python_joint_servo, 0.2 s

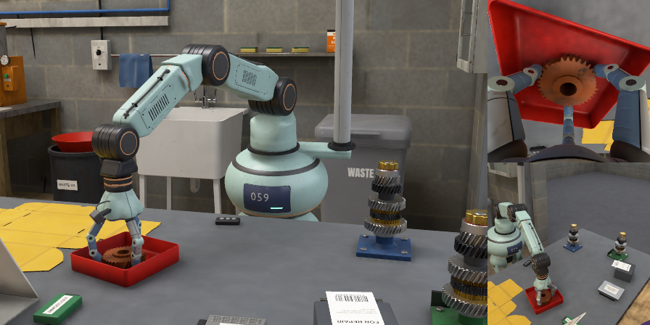R joints 18 61 53 3 60 105, 622 -205 27, -1 0 -100, -56 -83 0, 86, tips 0 -52 146, 44 24 147, -45 25 147. Torso joints 287. Base. Camera 1669 333 487, -95 -24 -22, -24 97 -1
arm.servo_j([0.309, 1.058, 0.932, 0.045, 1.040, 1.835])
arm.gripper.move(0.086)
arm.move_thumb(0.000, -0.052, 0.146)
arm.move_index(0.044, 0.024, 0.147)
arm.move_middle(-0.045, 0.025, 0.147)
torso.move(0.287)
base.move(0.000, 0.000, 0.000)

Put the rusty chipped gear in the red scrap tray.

arm.servo_j([0.309, 1.065, 0.932, 0.045, 1.032, 1.835])
arm.gripper.move(0.071)
arm.move_thumb(0.000, -0.011, 0.134)
arm.move_index(-0.005, -0.006, 0.121)
arm.move_middle(0.006, -0.005, 0.121)
